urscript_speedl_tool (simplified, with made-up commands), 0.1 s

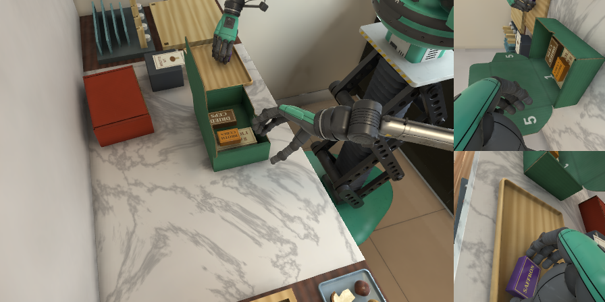R -2 759 1049, -18 98 3, -19 0 -98, 58, tips 15 10 125, 21 86 125, 4 81 125, -13 82 122, -27 83 111. L 97 592 485, -69 71 -18, 27 1 -96, 68, tips 15 -5 125, 21 -88 125, 4 -88 125, -13 -89 122, -28 -90 109. Base. Camera 779, 0 79 62, 100 0 0

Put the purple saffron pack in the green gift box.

right: speedl(in_tool([0.000, 0.000, 0.000, 0.00, 0.00, 0.00]), a=5)
right: rq_move(151)
right: set_thumb([0.000, 0.012, 0.000])
right: set_index([0.000, 0.000, 0.000])
right: set_middle([0.000, -0.015, 0.000])
right: set_ring([0.000, -0.015, 0.000])
right: set_little([0.000, 0.000, 0.000])
left: speedl(in_tool([0.000, 0.000, 0.000, 0.00, 0.00, 0.00]), a=5)
left: rq_move(76)
left: set_thumb([0.000, 0.000, 0.000])
left: set_index([0.000, 0.000, 0.000])
left: set_middle([0.000, 0.000, 0.000])
left: set_ring([0.000, 0.000, 0.000])
left: set_little([0.000, 0.000, 0.000])
set_base([0.000, 0.000, 0.00])
